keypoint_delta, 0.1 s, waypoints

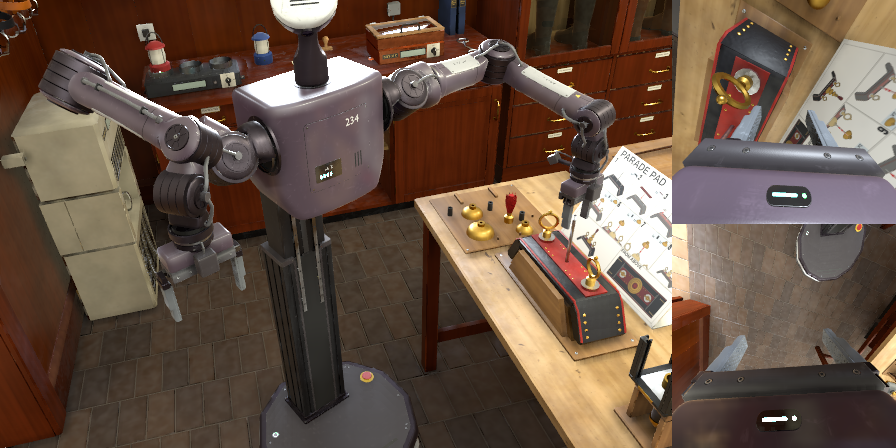R -265 653 753, 0 100 0, 81 0 59, 110. L 557 897 1263, 0 100 0, 83 0 56, 64. Base. Camera 1061, -4 57 82, 100 7 0

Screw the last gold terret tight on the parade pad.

R499500500501500500501500500 L489500484502499499500500502 B500500500
